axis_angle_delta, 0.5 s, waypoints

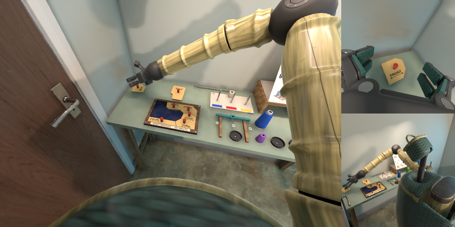R 795 311 891, 50 65 -58, 79 -61 0, 112. Camera 127 11 1359, 66 10 -74, 15 -99 0

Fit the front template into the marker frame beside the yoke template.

position: 1.8 2.1 -4.7; rotation: -0.10 -0.97 0.22 0.3; gripper: 3.6
